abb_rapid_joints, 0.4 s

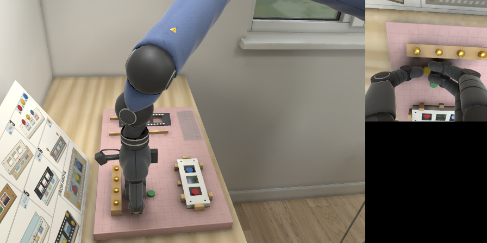R joints 109 6 -123 86 -60 21 -113, 818 81 892, 0 0 -100, 23 -97 0, 9, tips 0 -17 159, 15 14 160, -15 15 160. Torso joints 662. Camera 691 642 1502, 4 -84 -55, -99 -9 6
MoveAbsJ [109.2,5.6,-123.2,86.2,-59.9,20.5,-112.8], vmax, fine, tool0;
g_MoveTo 8.7;
Set_thumb [0.0,-16.8,158.7];
Set_index [15.2,13.9,160.3];
Set_middle [-15.2,15.0,160.3];
Set_torso [661.8];

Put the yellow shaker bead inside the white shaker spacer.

g_MoveTo 7.4;
Set_thumb [0.0,-16.1,157.6];
Set_index [15.2,11.2,159.4];
Set_middle [-15.2,13.8,159.1];
